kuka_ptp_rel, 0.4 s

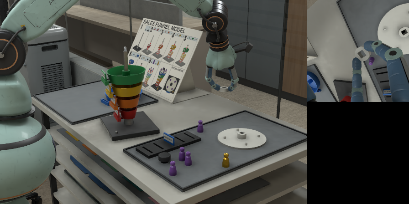R joints 21 38 83 32 40 103, 608 -163 940, 34 18 -92, -76 -52 -39, 93, tips 0 -119 121, 20 10 149, -20 9 149. Torso joints 275. Base. Camera -327 -1188 1389, 51 79 -34, 83 -55 -3

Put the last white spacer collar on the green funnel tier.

PTP_REL {A1 -1.32, A2 -13.04, A3 13.44, A4 0.03, A5 7.19, A6 -16.85}
GRIP(77.0)
